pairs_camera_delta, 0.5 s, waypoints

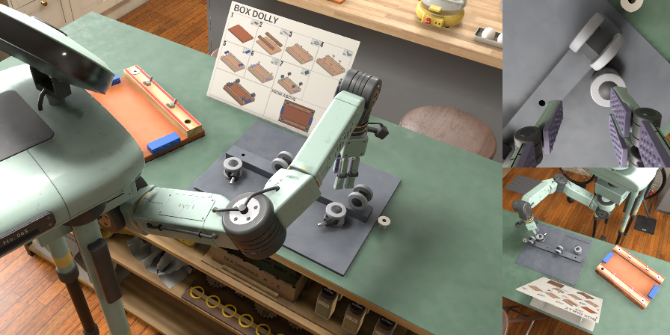R 212 16 1245, -4 71 70, 15 70 -70, 42. Base. Camera 1894, 2 -72 -69

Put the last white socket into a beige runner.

position x=+108 y=+48 z=-5 rotation rx=-0.2 ry=+0.6 rz=-0.5 | base forward=-1 left=+0 turn_left=+0.0
